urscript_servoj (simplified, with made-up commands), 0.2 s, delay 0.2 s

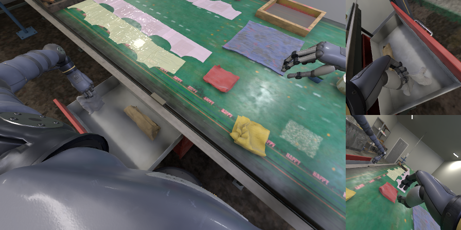R joints 66 54 -60 78 141 -68 -75, 566 -198 1011, 6 57 -82, 8 82 57, 21, tips 15 29 124, 23 65 125, 6 65 125, -10 40 66, -21 39 60. L joints 27 74 -44 57 -74 88 43, 350 607 742, 6 16 -98, 34 92 17, 0, tips 17 -40 123, 24 -55 125, 6 -53 124, -10 -43 56, -22 -42 51. Torso joints 656. Base. Head 22 62. Camera 110 24 1348, 43 18 -88, 38 -93 0
right: servoj([1.1457, 0.9395, -1.0394, 1.3657, 2.4689, -1.1946, -1.3045])
right: rq_move(200)
right: set_thumb([0.015, 0.029, 0.124])
right: set_index([0.023, 0.065, 0.125])
right: set_middle([0.006, 0.065, 0.125])
right: set_ring([-0.010, 0.040, 0.066])
right: set_little([-0.021, 0.039, 0.060])
left: servoj([0.4668, 1.2847, -0.7711, 0.9940, -1.2994, 1.5329, 0.7495])
left: rq_move(255)
left: set_thumb([0.017, -0.040, 0.123])
left: set_index([0.024, -0.055, 0.125])
left: set_middle([0.006, -0.053, 0.124])
left: set_ring([-0.010, -0.043, 0.056])
left: set_little([-0.022, -0.042, 0.051])
set_torso([0.656])
set_base([0.000, 0.000, 0.0000])
set_head([0.3860, 1.0827])

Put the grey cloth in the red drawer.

right: servoj([1.1460, 0.9386, -1.0396, 1.3648, 2.4685, -1.1948, -1.3043])
right: set_thumb([0.015, 0.028, 0.124])
right: set_little([-0.021, 0.039, 0.059])
left: servoj([0.4683, 1.2691, -0.7741, 0.9740, -1.3072, 1.5278, 0.7396])
left: set_thumb([0.018, -0.055, 0.117])
left: set_index([0.021, -0.046, 0.122])
left: set_middle([0.006, -0.046, 0.121])
left: set_ring([-0.010, -0.043, 0.055])
left: set_little([-0.021, -0.041, 0.052])
